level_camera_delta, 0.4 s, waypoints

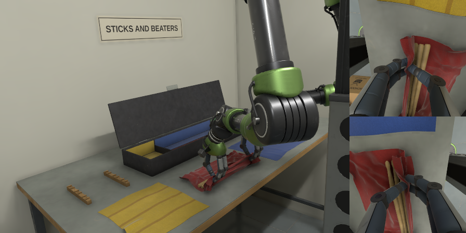R 281 457 1080, 1 100 0, 69 0 -73, 0, tips 0 -6 145, 12 4 146, -12 4 146. L 110 455 918, 0 100 0, -69 0 73, 0, tips 0 7 145, 12 -4 147, -12 -4 147. Base. Camera 1295, -2 24 97, 100 8 0

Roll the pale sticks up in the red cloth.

R487501515500500500500t500528482i500477487m500479488 L487502514500500500501t500471481i500523487m500524486 B500500500
